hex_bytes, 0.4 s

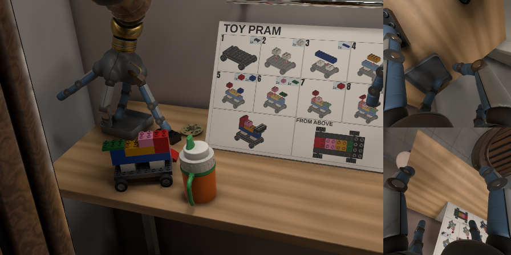R 365 495 880, 0 100 0, -78 0 62, 195, tips 0 -110 179, 109 0 179, 0 109 179, -109 0 179. L -265 662 1292, -28 95 -10, -25 -18 -95, 45, tips 0 32 179, 140 0 163, 0 -33 179, -146 0 158. Base. Camera 716, -5 48 88, 99 10 0

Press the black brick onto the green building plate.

800800800800800800000800800800800800800800800800800800800800800800800800800C588008008008278017DD800800800800800800800800800
